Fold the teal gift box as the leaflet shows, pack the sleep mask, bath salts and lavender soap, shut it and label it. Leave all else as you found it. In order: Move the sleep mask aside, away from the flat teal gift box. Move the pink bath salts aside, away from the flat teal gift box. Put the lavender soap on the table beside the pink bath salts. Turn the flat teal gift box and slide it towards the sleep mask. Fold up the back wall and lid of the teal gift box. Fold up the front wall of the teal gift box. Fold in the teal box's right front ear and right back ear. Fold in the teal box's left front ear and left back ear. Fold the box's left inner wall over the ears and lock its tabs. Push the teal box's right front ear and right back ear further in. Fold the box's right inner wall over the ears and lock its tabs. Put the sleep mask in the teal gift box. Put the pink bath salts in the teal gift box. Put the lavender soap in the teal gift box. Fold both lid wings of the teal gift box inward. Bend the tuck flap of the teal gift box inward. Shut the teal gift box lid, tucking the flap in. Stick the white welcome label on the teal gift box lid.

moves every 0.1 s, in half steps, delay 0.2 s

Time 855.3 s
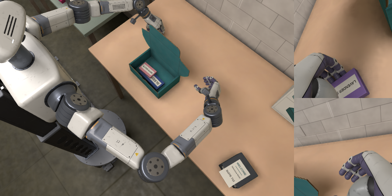C567 R547736364453559565581500559041t515519624i521575625m504575625r487576621l472578609e490693264 L491778472500600500410500543051t516489624i521423625m504423625r487424622l472410609e398708456

Lt499482498r500503499
L500498500
L500490500
L498478500
L494464500
L482454501
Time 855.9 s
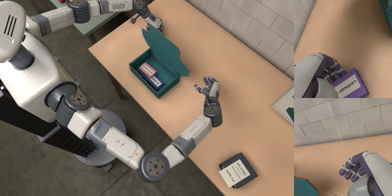C567 R547736364453559565581500559041t515519624i521575625m504575625r487576621l472578609e490693264 L491777472500600500410500543050t516489624i521423625m504423625r487423621l472410609e398707457

L460448498
L434448498
L406450496e384474569
L389452492498498500500e373472562
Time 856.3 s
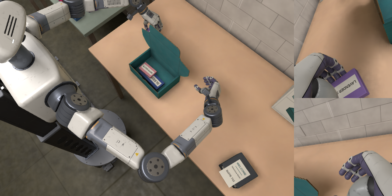C567 R547736364453559565581500559041t515519624i521575625m504575625r487576621l472578609e490693264 L484767472500600501410500543050t516489624i521423625m504423625r487423621l472410609e386704467

L383454483498492500500e369470552
L390458470498482500500e374466539
L405464449500466502500t498481497m500505499r501502500
L420468431498452502500e407482513
